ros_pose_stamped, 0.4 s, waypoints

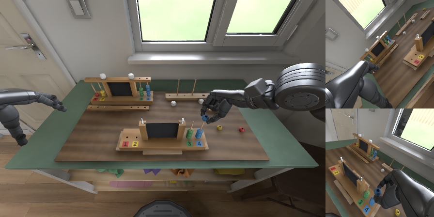R 416 -151 176, -11 35 -93, 94 35 2, 9, tips 15 30 125, 15 63 126, 7 45 65, -10 42 58, -21 41 53. L 355 333 223, 0 0 -100, -97 26 0, 96, tips 15 12 123, 21 -106 124, 4 -106 125, -13 -107 122, -28 -104 102. Base. Head 0 37. Camera 159 0 486, 69 0 -72, 0 -100 0
right_pose: {position: {x: 0.4159, y: -0.1511, z: 0.1759}, orientation: {x: -0.559, y: -0.808, z: -0.112, w: 0.146}}
right_gripper: {position: 0.0087}
right_thumb: {thumb_x: 0.0148, thumb_y: 0.0301, thumb_z: 0.1246}
right_index: {index_x: 0.0151, index_y: 0.0629, index_z: 0.1261}
right_middle: {middle_x: 0.0066, middle_y: 0.0447, middle_z: 0.0646}
right_ring: {ring_x: -0.0097, ring_y: 0.0417, ring_z: 0.0578}
right_little: {little_x: -0.0213, little_y: 0.0413, little_z: 0.0525}
left_pose: {position: {x: 0.3550, y: 0.3330, z: 0.2229}, orientation: {x: -0.610, y: 0.793, z: 0.001, w: 0.000}}
left_gripper: {position: 0.0960}
left_thumb: {thumb_x: 0.0151, thumb_y: 0.0120, thumb_z: 0.1231}
left_index: {index_x: 0.0211, index_y: -0.1057, index_z: 0.1242}
left_middle: {middle_x: 0.0040, middle_y: -0.1062, middle_z: 0.1253}
left_ring: {ring_x: -0.0125, ring_y: -0.1069, ring_z: 0.1216}
left_little: {little_x: -0.0281, little_y: -0.1044, little_z: 0.1022}
base: {forward: 0.0000, left: 0.0000, turn_left: 0.000}
head: {pan: -0.001, tilt: 0.647}

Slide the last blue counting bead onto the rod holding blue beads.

right_pose: {position: {x: 0.4155, y: -0.1514, z: 0.1612}, orientation: {x: -0.559, y: -0.808, z: -0.113, w: 0.146}}
right_gripper: {position: 0.0000}
right_thumb: {thumb_x: 0.0153, thumb_y: 0.0392, thumb_z: 0.1226}
right_index: {index_x: 0.0163, index_y: 0.0540, index_z: 0.1239}
right_middle: {middle_x: 0.0065, middle_y: 0.0447, middle_z: 0.0645}
right_ring: {ring_x: -0.0098, ring_y: 0.0419, ring_z: 0.0576}
right_little: {little_x: -0.0206, little_y: 0.0409, little_z: 0.0529}
left_pose: {position: {x: 0.3551, y: 0.3329, z: 0.2230}, orientation: {x: -0.610, y: 0.792, z: 0.001, w: 0.000}}
base: {forward: 0.0001, left: -0.0001, turn_left: 0.000}
